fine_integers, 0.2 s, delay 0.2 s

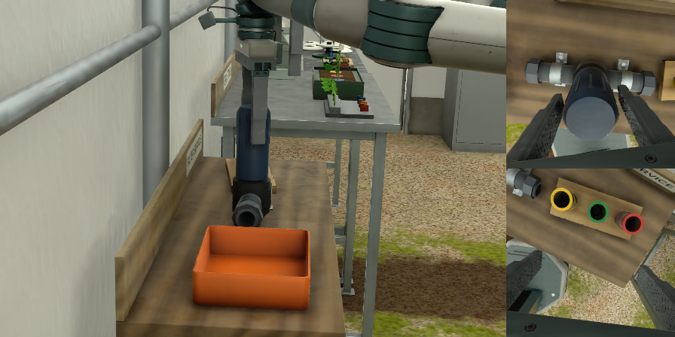R 488 -391 1064, 0 0 -100, 0 -100 0, 128. L 621 -136 982, 0 1 -100, -6 -100 -1, 73. Camera 1003 1252 1297, -26 -93 -26, -97 26 3
48785,-39116,106351,-31398,0,30,12800,62062,-13644,98170,-31341,937,14,7265

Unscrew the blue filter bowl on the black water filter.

48778,-39119,106339,-31408,0,18,12800,62097,-13677,98165,-30659,-6746,2,2016
